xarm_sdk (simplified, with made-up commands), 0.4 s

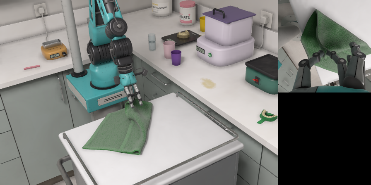R -11 -353 87, -2 -22 -98, -9 -97 22, 1, tips 0 -9 121, 19 66 122, 0 7 124, -19 66 122. Camera -531 -1489 859, 38 77 -51, 87 -48 -7
arm.set_servo_cartesian([-10.6, -353.3, 86.8, 167.5, -0.1, -5.5])
arm.set_gripper_position(8)
arm.move_thumb(0.0, -9.2, 120.9)
arm.move_index(19.3, 65.6, 121.7)
arm.move_middle(0.0, 6.5, 124.1)
arm.move_ring(-19.3, 65.5, 122.1)

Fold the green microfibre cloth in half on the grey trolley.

arm.set_servo_cartesian([-23.8, -339.6, 39.3, 169.8, -0.3, -5.6])
arm.set_gripper_position(0)
arm.move_thumb(0.0, 11.5, 109.5)
arm.move_index(19.3, 66.1, 121.8)
arm.move_middle(0.0, -28.1, 99.4)
arm.move_ring(-19.3, 65.4, 122.1)
